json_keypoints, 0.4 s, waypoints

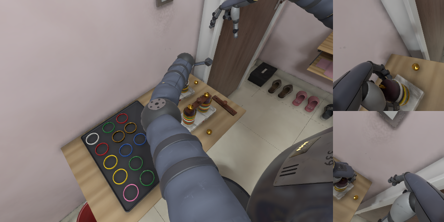R 540 -360 323, 0 0 -100, 100 0 0, 96, tips 15 -12 123, 24 105 124, 6 106 125, -10 40 66, -22 39 60. L 606 -215 86, -3 -4 -100, -82 58 0, 53, tips 14 -10 124, 24 -78 125, 6 -78 125, -10 -42 59, -22 -41 54. Base. Camera 209 222 645, 45 -35 -82, -65 -76 -3
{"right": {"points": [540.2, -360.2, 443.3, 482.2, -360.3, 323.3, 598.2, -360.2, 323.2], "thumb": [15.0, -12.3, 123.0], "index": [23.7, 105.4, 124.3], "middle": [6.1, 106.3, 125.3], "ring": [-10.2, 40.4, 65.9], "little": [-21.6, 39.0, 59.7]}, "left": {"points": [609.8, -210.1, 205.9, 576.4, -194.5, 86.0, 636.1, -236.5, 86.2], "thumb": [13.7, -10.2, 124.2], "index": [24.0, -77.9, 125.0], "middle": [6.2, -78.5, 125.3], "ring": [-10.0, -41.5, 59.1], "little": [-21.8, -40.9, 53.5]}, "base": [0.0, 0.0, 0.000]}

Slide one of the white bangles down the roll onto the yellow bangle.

{"right": {"points": [540.0, -360.3, 443.3, 482.1, -360.3, 323.2, 598.1, -360.2, 323.4], "thumb": [14.9, -12.0, 123.1], "index": [23.8, 105.4, 124.3], "middle": [5.4, 106.3, 125.3], "ring": [-10.2, 40.4, 66.2], "little": [-21.1, 39.2, 59.5]}, "left": {"points": [610.0, -209.9, 192.9, 583.0, -198.6, 73.0, 630.5, -232.0, 73.2], "thumb": [13.8, -16.2, 124.0], "index": [23.7, -75.2, 124.7], "middle": [6.2, -76.1, 125.4], "ring": [-10.0, -41.6, 59.0], "little": [-21.5, -41.0, 53.4]}}
